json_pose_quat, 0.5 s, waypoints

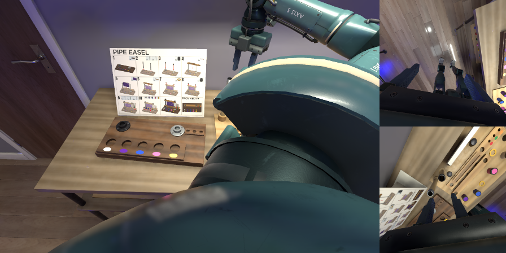R 225 -610 283, 0 1 -100, -99 13 0, 40. L 376 180 337, 0 0 -100, 0 -100 0, 110. Base. Head -56 48. Camera 73 -65 584, 37 -55 -75, -83 -56 0
{"right": {"position": [0.225, -0.610, 0.283], "rotation": [0.003, -0.660, 0.752, 0.001], "gripper": 0.040}, "left": {"position": [0.376, 0.180, 0.337], "rotation": [0.000, 1.000, 0.001, 0.000], "gripper": 0.110}, "base": [0.000, 0.000, 0.000], "head": [-0.976, 0.840]}

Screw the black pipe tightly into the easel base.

{"right": {"position": [0.212, -0.647, 0.266], "rotation": [-0.001, -0.626, 0.780, 0.001]}, "left": {"position": [0.376, 0.180, 0.336]}}
